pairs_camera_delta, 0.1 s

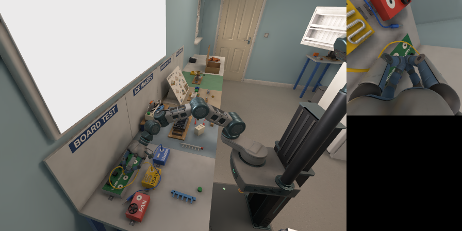R -246 290 852, -50 86 -8, -86 -51 -9, 3, tips 0 -9 156, 11 0 160, 0 14 159, -7 0 157. Base. Camera 824, 2 -82 -57

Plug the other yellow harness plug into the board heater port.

position x=+0 y=+0 z=+0 rotation rx=-0.9 ry=-0.3 rz=+0.4 grip=-3 thumb thumb_x=+0 thumb_y=+37 thumb_z=-29 index index_x=-53 index_y=+0 index_z=-55 middle middle_x=+0 middle_y=-53 middle_z=-54 ring ring_x=+49 ring_y=+0 ring_z=-50 | base forward=+0 left=+0 turn_left=+0.0
